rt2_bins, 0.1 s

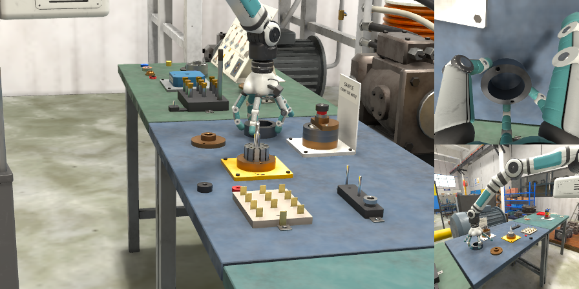R 682 241 26, 0 0 -100, -56 83 0, 87, tips 0 -53 147, 112 -37 129, 30 41 147, -30 41 147, -112 -37 129. Base. Camera -222 -1446 542, 40 87 -29, 91 -41 2

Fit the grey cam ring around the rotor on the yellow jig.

0 128 128 128 128 128 128 143 128 135 125 126 128 129 124 123 126 132 123 126 130 128 129 128 128 128
